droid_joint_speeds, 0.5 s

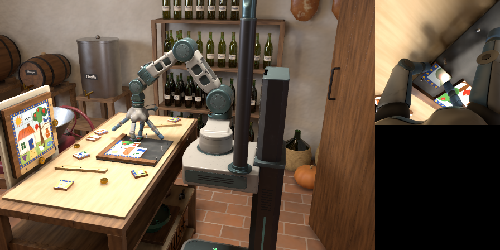R joints 85 -85 29 105 0 42 -90, 484 -163 858, 7 0 -100, 0 100 0, 50, tips 0 -34 157, 127 0 135, 0 35 157, -126 0 136. Torso joints 570. Base. Camera -165 1301 1510, 24 -90 -35, -97 -26 0

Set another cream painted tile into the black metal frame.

[0.00, 0.00, 0.00, 0.00, 0.00, 0.00, 0.00, 0.50, 0.000, -0.036, 0.002, -0.001, 0.000, 0.002, 0.000, 0.041, 0.005, 0.002, 0.000, 0.002, 0.000, 0.000, 0.000, 0.000]
